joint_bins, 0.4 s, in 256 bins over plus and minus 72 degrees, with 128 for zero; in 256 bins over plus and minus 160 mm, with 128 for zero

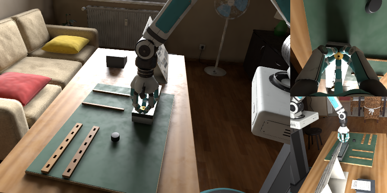R joints -8 34 114 -1 32 45, 534 64 81, 0 -1 -100, 80 -60 1, 21, tips 0 -18 147, 17 -6 148, 10 15 147, -11 15 148, -17 -5 146. Torso joints 738. Base. Camera 272 752 591, 30 -80 -53, -92 -38 5

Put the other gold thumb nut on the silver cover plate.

128 128 128 129 128 208 10 128 128 128 128 128 128 128 128 128 128 128 128 128 128 128 128 128 128 128
